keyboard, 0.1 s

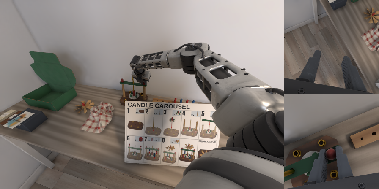R 15 375 631, 21 86 47, 91 0 -41, 17. L -425 127 25, -33 83 45, 81 0 59, 40. Base. Head -36 37. Camera 560, 0 61 80, 100 0 0

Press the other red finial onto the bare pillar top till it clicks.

R> r1 s1 x17
